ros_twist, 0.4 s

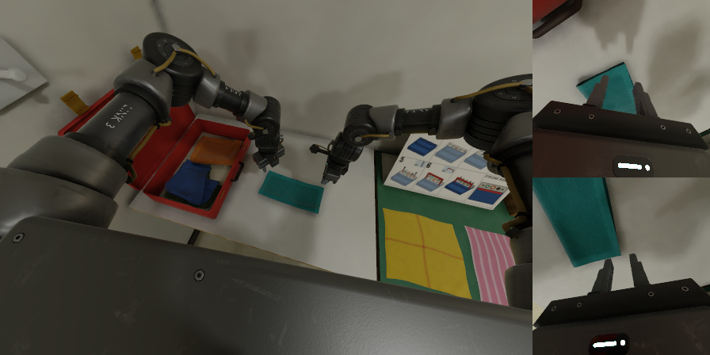R 527 -152 896, 11 3 -99, 98 -17 10, 30. L 549 74 890, 18 -2 -98, 67 -73 13, 44. Base. Head 10 58. Camera 118 12 1498, 52 9 -85, 17 -98 0

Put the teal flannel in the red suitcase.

right_twist: {linear: {x: 0.000, y: 0.000, z: 0.000}, angular: {x: 0.00, y: 0.00, z: 0.00}}
right_gripper: {position: 0.030}
left_twist: {linear: {x: -0.027, y: 0.005, z: -0.018}, angular: {x: 0.08, y: -0.09, z: -0.64}}
left_gripper: {position: 0.044}
cmd_vel: {linear: {x: 0.000, y: 0.000}, angular: {z: 0.000}}
head: {pan: 0.00, tilt: 0.00}
